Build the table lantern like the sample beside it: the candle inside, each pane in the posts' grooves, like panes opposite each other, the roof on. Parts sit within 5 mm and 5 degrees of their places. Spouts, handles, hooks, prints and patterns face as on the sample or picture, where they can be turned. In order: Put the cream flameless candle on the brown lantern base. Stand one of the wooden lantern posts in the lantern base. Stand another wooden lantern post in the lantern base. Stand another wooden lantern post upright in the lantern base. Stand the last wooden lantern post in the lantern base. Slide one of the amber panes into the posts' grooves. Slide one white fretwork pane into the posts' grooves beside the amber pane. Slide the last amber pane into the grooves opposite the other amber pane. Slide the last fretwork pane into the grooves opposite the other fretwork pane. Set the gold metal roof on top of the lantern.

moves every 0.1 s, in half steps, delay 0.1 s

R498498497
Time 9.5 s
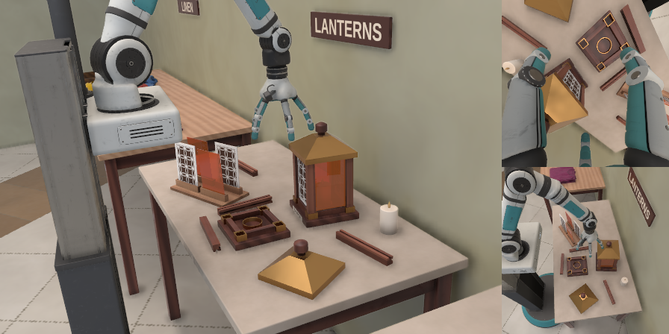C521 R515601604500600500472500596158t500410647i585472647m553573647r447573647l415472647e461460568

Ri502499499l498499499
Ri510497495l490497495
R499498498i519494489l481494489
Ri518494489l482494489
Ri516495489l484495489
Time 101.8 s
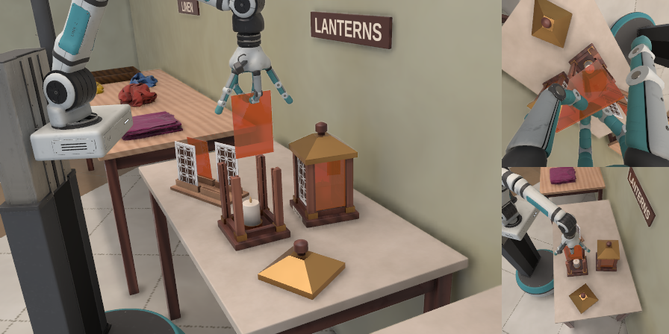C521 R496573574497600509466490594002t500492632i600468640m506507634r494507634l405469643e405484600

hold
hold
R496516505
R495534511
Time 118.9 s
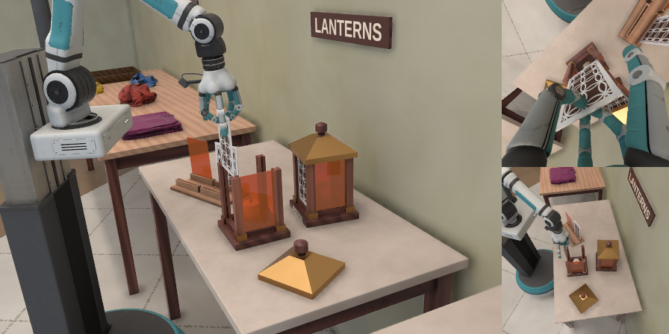C521 R477589586508600504594491533001t500491634i589471645m506506632r495506633l411471645e386476608

R497524499
R497526499
R499532498
R499542498
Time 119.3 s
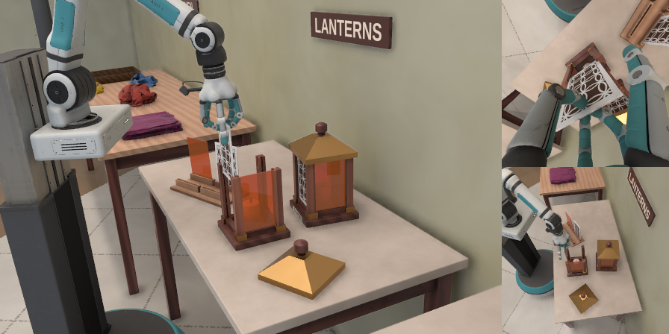C521 R477594586508600504594491533001t500491634i589471645m506506633r495506633l411471645e388477607

R499554498
R497564499
R498568501498502501500t500514488m493487489
R498568501
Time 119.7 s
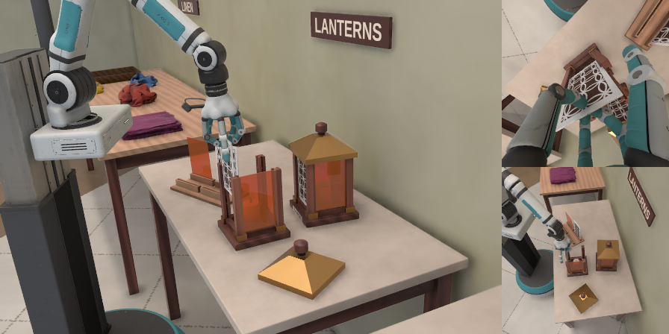C521 R477607586508600504594491533001t500491634i589471645m506506633r495506633l411471645e395479605

R497568499499500498500
R497564499
R497552499
R497540499
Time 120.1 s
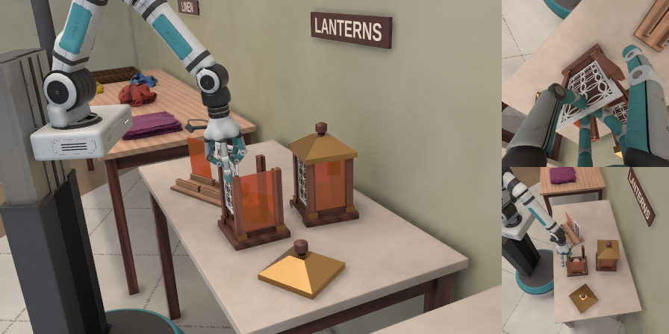C521 R477622586508600503594492533001t500491634i589471645m506506633r495506633l411471645e405483603

R497528499
R499522498
R499520498
R499518498
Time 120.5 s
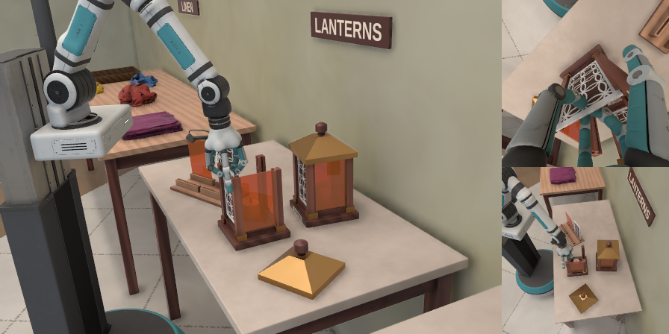C521 R477629586508600503594491533001t500491634i589471645m506506633r495506633l411471645e410486601

R497510499t500514487m494488490
hold
hold
hold
Rt500508494m497494496r505494495
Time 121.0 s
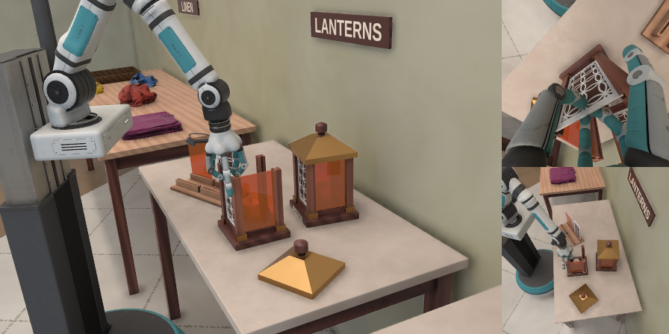C521 R477631586508600503594491533001t500491634i589471645m506506633r495506633l411471645e411487601

R497498499t500500501m500499500r500499500
Rt500499500m500501500r500501500
R497498499m500501500
Rt500499499m500501499r500501499
Rt500499499m500501499r500501499
Rt500494499i502499499m502504499r498504499l498500499
Rt500492499i512496493m504506500r496506499l488496493
Rt500492499i516495491m504507500r496507499l484495490
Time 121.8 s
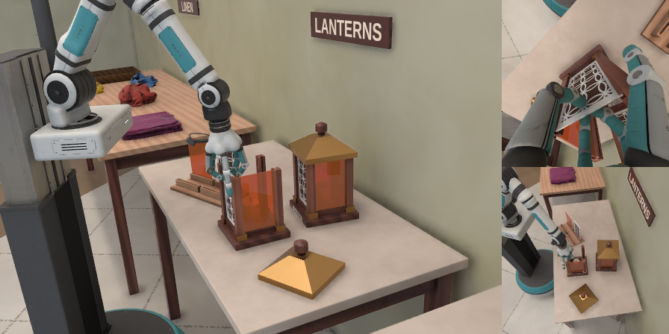C521 R477630586508600503594491533007t500488634i589471645m508508633r493509633l411471645e411487601

Rt500496499i516495490r497505500l485495490
Ri512496491m501503500l488496491
Ri508497493l492497493
R499492498t500499500i506498495m500501500r499501500l494498495
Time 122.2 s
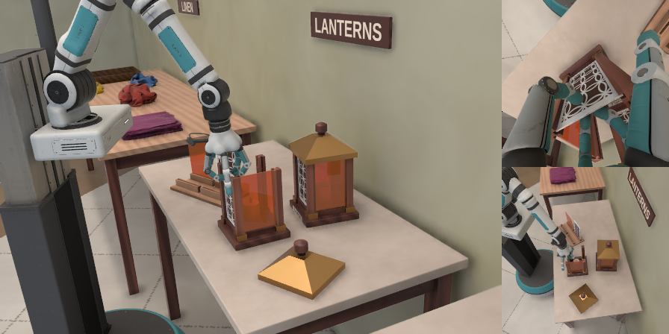C521 R477630586508600503594491533022t500481633i605466636m511515632r489515632l396466636e411487601

R499476498l496499497
R498460504
R493446512499500498500i501500499l499500499
R486450533499498498500
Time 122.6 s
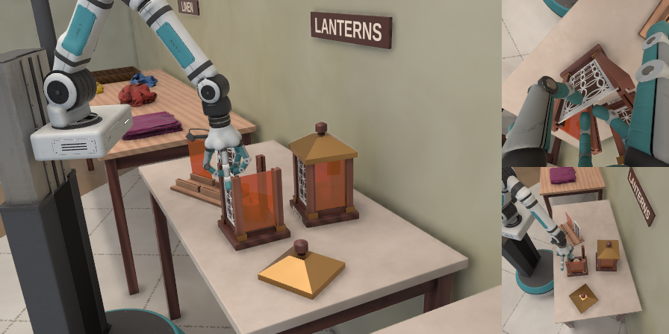C521 R477627586508600503594491533024t500480633i612463630m511516633r488516632l388464630e408485602

R478468565499496503500
R471488589501492504500
R467500599501490504500
R467502599502488506500
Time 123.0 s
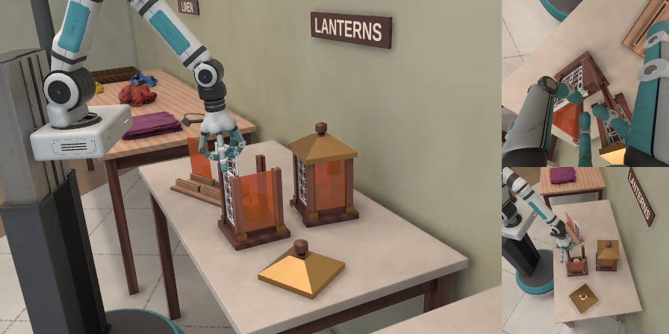C521 R474619596508600502593492535024t500480633i613463629m511516633r488516632l388464629e400481608

R466504597502486506500
R466504597501486504500
R466504597501486504500
R466504597501484504500
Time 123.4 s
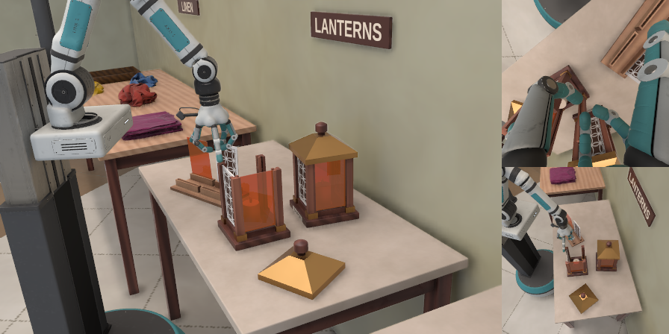C521 R466620621503600502589496545024t500480633i613463629m511516633r488516632l387464629e398480616

R467506599501484502500
R467506599501484502500
R466504597501484502500
R466504597501484502500
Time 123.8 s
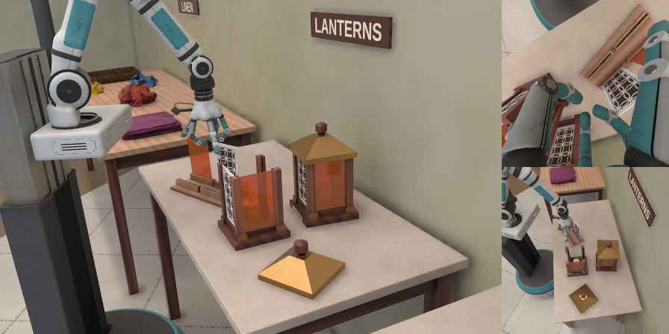C521 R459621643501600501584498555024t500480633i613463629m511516633r488516632l387464629e397480623

R466504597501484502500
R467504599500484500500
R466506597502484499500
R466506597502486499500
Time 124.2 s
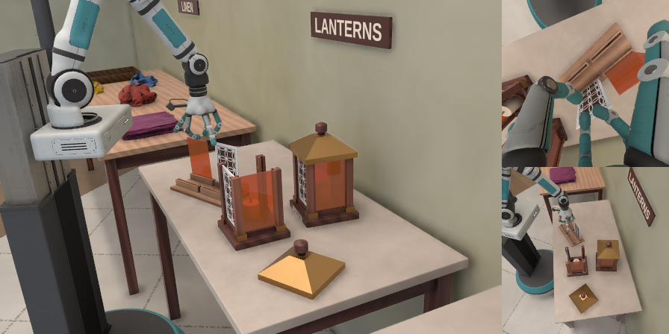C521 R452623665500600500576500565024t500480633i613463629m511516633r488516632l387464629e396481632

R466506597502488499500
R471516582502490499500
R480532552501494502500
R489534527499498503500
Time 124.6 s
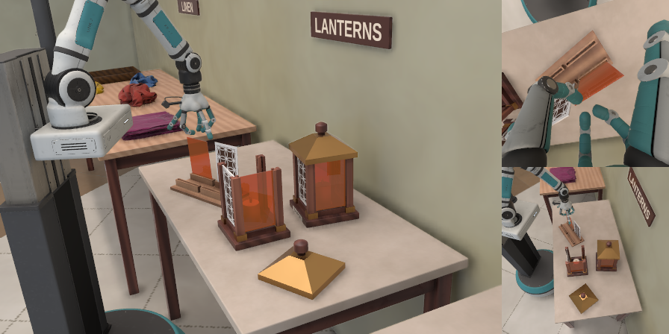C521 R446624684501600500570499571024t500480633i613463629m511516633r488516632l387464629e396484641

R497518509
hold
hold
R498498497
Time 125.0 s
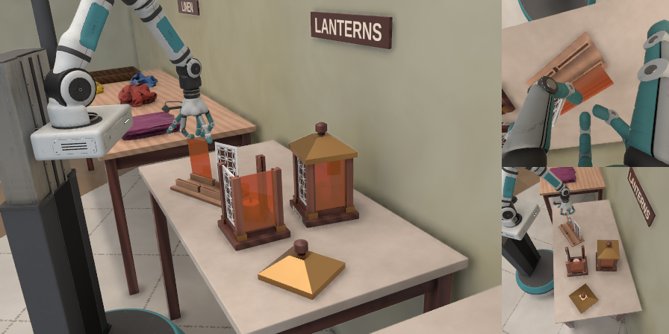C521 R444630690500600500569500572024t500480633i613463629m511516633r488516632l387464629e399487646

hold
R499500498t500501500m499499500r501499500
R498516497t500505500m497496500r503496500
R498532497
R498536497t500505500m497496500r503496500
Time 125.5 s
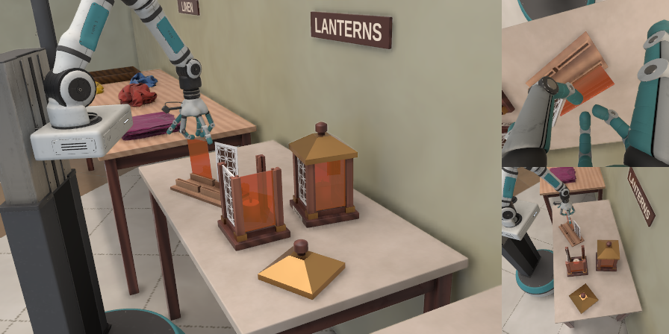C521 R444631689500600500569500572021t500481633i613463629m511515633r489515633l387464629e399487647

R499528498t500505500m497496500r503496500
R499516498t500505500m497496500r503496500
Rt500505500m497496500r503496500
Rt500505500m497495500r503496500
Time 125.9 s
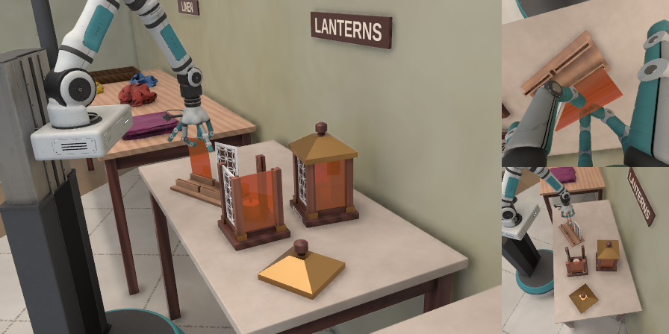C521 R444638689500600500569500572009t500488633i613463629m507510633r492510633l387464629e403490650

Rt500505500m496495500r504496499
Rt500500499m499499499r505495501
Rt500503497i499500501m497497496r503498497
Rt500509492i495501504m494493492r506494492l503501503
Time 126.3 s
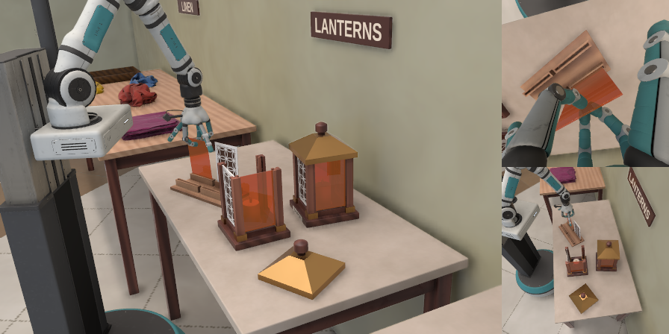C521 R444638689500600500569500572003t500491634i613463629m506507635r493508634l387464629e403490650

Rt500514488i494502505m491490488r508490487l505501504
R498496497t500514487i494502505m490488487r509489487l506502505
R498480497t500514488i494502505l506502505
R498462497i494502505l506502505
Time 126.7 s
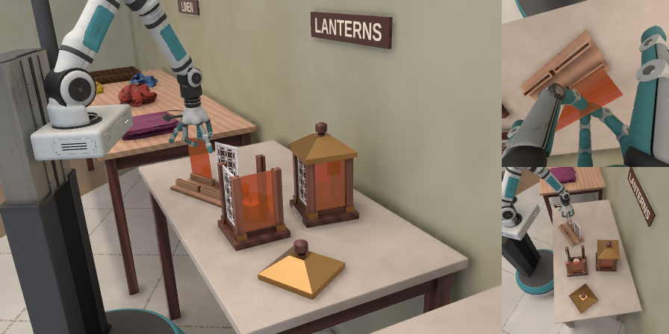C521 R444638689500600500569500572002t500492632i608465633m506507633r494507634l392465633e403490650

R499438488i494502504r509488487l506502504
R502420477500498500500i494502504l506502504
R508416451500490500500i494502504l506502504
R514424428500482500500i493502504l507502504
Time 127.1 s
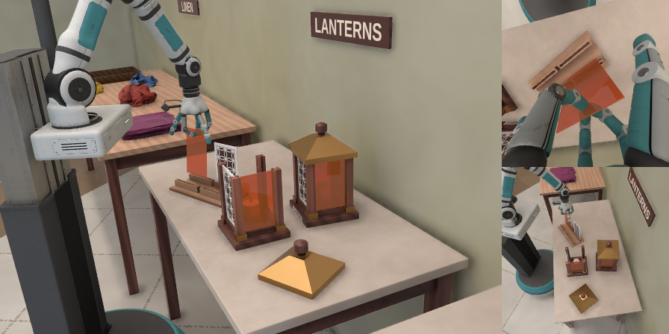C521 R444626687500600500569500573002t500492632i600467639m506507633r494507634l399467638e396484642

R523434415502474499500t500513489i493502504l507502504
R531440410502468499500i494502503l506502504
R537444408502466499500i495502503l505502503
R540446408502464499500l505502503
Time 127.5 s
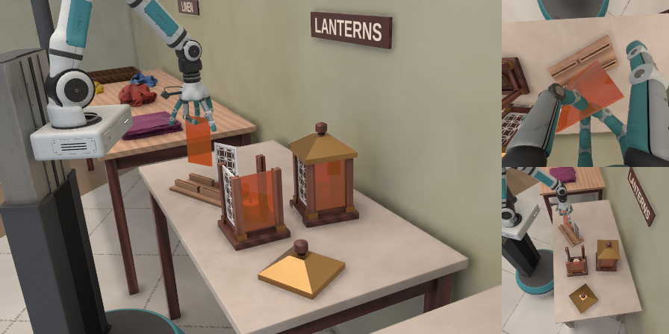C521 R448612672501600502557498582002t500492632i594469643m506507633r494507634l405469642e387477628

R541446410502464499500
R543448409502464499500
R544448408502464499500
R545448410502464499500
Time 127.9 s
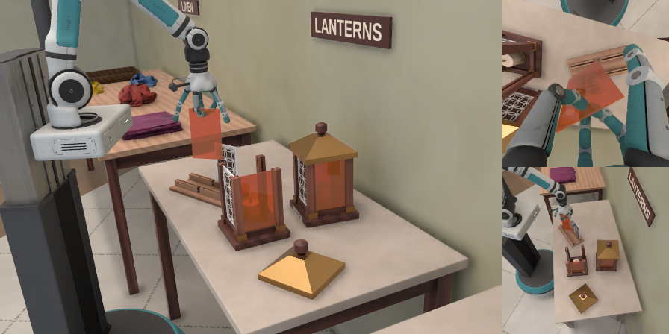C521 R458600650500600505530495595002t500492632i590471645m506507633r494507634l411471645e381475619

R545448410501464497500
R547450408500466500500
R548452410500466500500
R551454411502464499500
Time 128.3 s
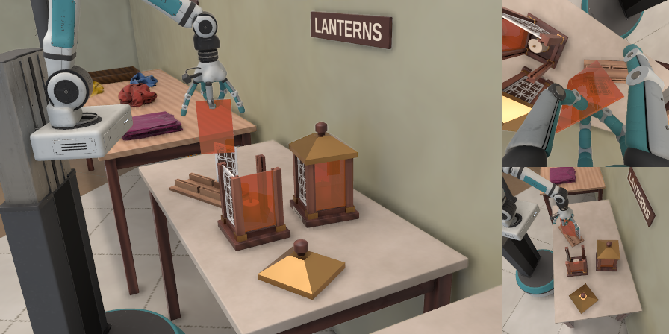C521 R468589631499600507504493600002t500493632i590471645m506507633r494507634l411471645e381475616

R554456411502464499500
R558464413503466501500
R551488432501470502500
R539512454500476500500t500512490m490487487r510488487
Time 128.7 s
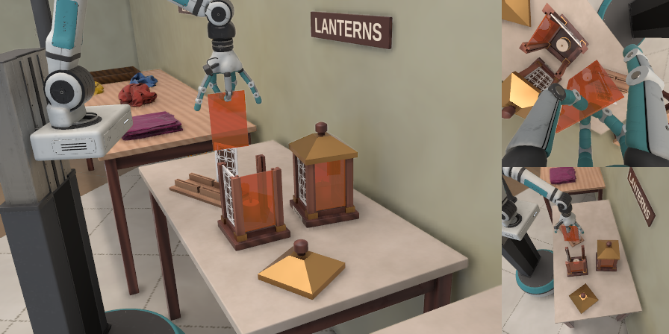C521 R478580614498600508480492598002t500493632i590471645m506507633r494507634l411471645e388477612

R522524478499486498500
R504526492
R497518499
R497506499500500500500
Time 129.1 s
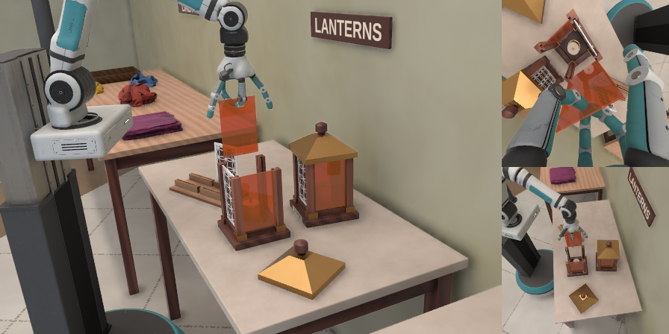C521 R486584606496600508466491594002t500492632i590471645m506507633r494507634l411471645e396479610

hold
hold
R491500497503500493500
R484502494503500491500
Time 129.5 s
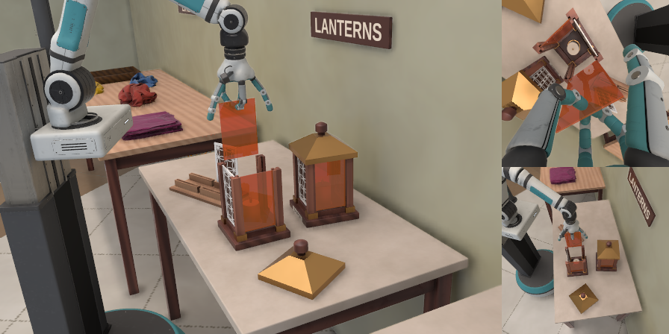C521 R486585606496600508466491594002t500492632i590471645m506507633r494507634l411471645e396479610

R487502494503502493500m490487485r509488487
R495504496
R499506498
R497506499
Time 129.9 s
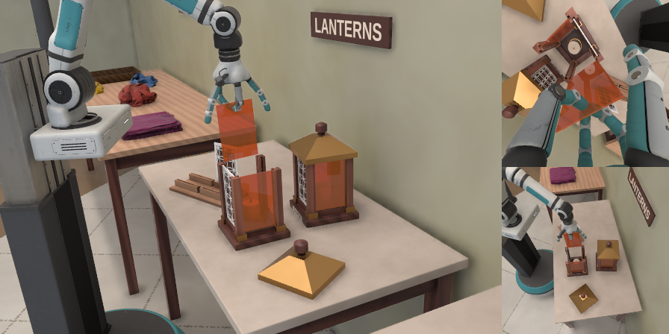C521 R484586605501599510466491594002t500492632i590471645m506507633r494507634l411471645e393478610

hold
R496500498
R502498499499500503500
R506500501499500506500
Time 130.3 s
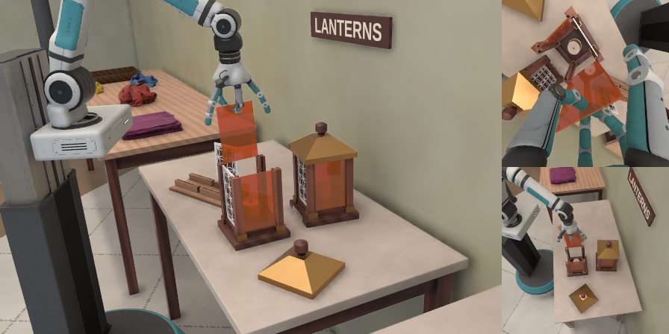C521 R484587605501599510466491594002t500492632i590471645m506507633r494507634l411471645e393478610

R507502503497498507500
R506502501
R503500501499500503500
hold
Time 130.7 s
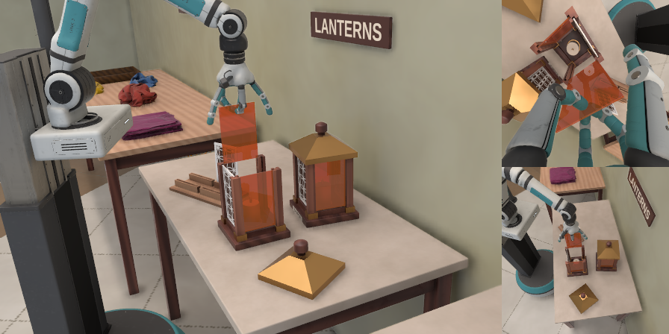C521 R485588606496600509466491594002t500492632i590471645m506507633r494507634l411471645e397479610

hold
hold
R496508498
R496520498
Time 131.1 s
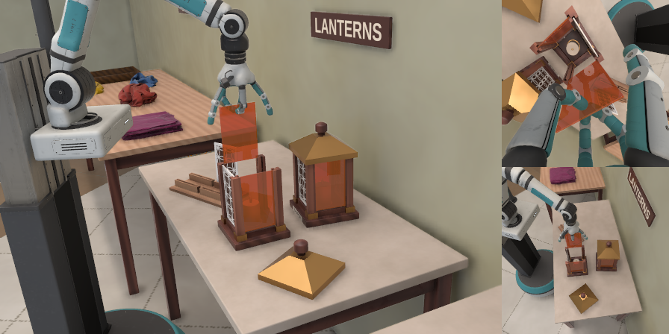C521 R485588606496600509466490594002t500492632i590471645m506507633r494507634l411471645e398480610

R498524497
R499524498t500512491m490486484
R497532499
R497544499
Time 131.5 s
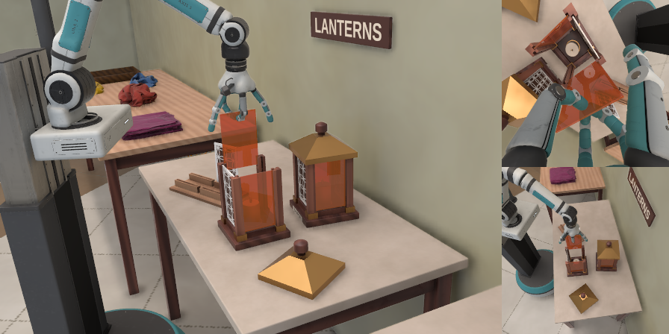C521 R485593606495600509466490594002t500492632i590471645m506507633r494507634l411471645e400481610

R496556498
R499564498
R497568499
R496568498
